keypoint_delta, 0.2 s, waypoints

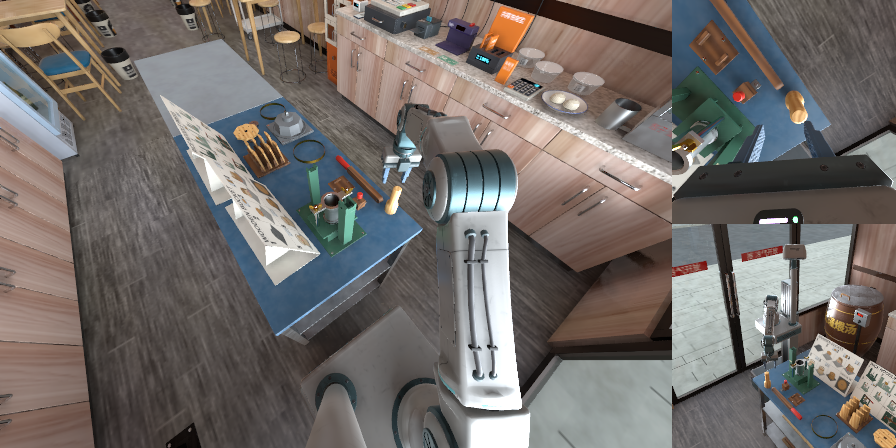R 201 581 537, -1 100 -1, 100 1 6, 56. Base. Head 56 59. Camera 1533, 0 85 52, 100 0 0

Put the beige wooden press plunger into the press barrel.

R514504502502500486498500514 B500500500 E498499
